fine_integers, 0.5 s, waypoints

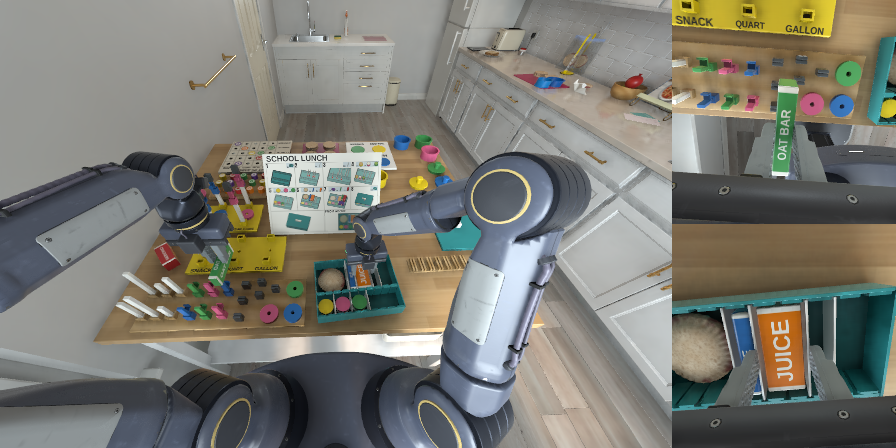R 407 -97 63, 0 0 -100, 9 -100 0, 48. L 338 259 260, -1 0 -100, -1 -100 0, 17. Base. Head -2 49. Camera 51 -1 693, 66 -2 -75, -3 -100 0
40664,-9703,6261,31339,1455,-65,4789,33751,25929,25951,31407,-129,-104,1693,0,0,0,-280,8501

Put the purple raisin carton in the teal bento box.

41140,-17515,8762,31367,794,-44,10558,33726,25902,25987,31413,-129,-95,1405,-3,4,0,-282,8501
